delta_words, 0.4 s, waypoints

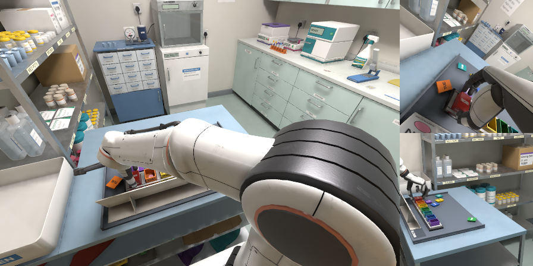R -265 567 428, 0 100 0, -35 0 94, 58, tips 21 26 177, 34 105 177, 9 105 176, -14 59 82, -31 59 75. Base. Camera 632, 0 64 77, 100 0 0

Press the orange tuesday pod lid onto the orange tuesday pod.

R left 19 up 23 near 1 cw 7 open 10t501496500i500506501m500506502r500499508l501497509 B500500500
